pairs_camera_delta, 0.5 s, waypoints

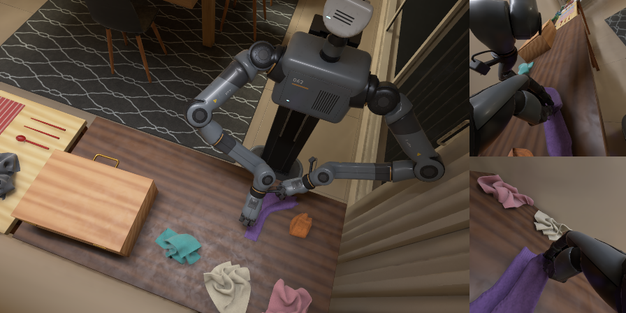R 65 263 1225, -13 54 83, -39 74 -54, 0, tips 17 47 120, 25 59 125, 6 57 124, -13 52 121. L 212 157 1290, -20 46 86, 95 -10 28, 0, tips 17 -46 120, 24 -58 124, 6 -57 124, -13 -52 121. Base. Camera 2074, 8 -45 -89

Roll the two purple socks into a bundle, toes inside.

R: position x=+13 y=+19 z=+2 rotation rx=+0.4 ry=+0.3 rz=-0.2 thumb thumb_x=+3 thumb_y=+19 thumb_z=-9 index index_x=-2 index_y=-19 index_z=-8 middle middle_x=+0 middle_y=-7 middle_z=-3 ring ring_x=+0 ring_y=+1 ring_z=+0 | L: position x=+12 y=+18 z=+2 thumb thumb_x=+4 thumb_y=-21 thumb_z=-11 index index_x=-1 index_y=+17 index_z=-7 middle middle_x=+0 middle_y=+8 middle_z=-3 ring ring_x=+0 ring_y=+0 ring_z=+0 | base forward=+0 left=+0 turn_left=+0.0
